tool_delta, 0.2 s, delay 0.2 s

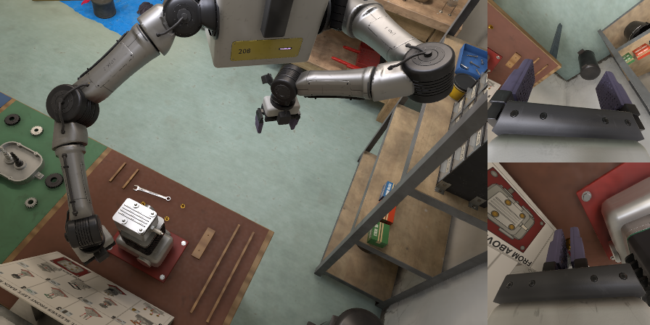R -297 1080 346, 0 100 -1, 73 1 68, 9. L 194 845 685, 0 100 0, 98 0 22, 94. Base. Camera 1164, 10 84 54, 99 -12 0

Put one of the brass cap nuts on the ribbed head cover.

R496507388499501474491 L500500500 B500500500
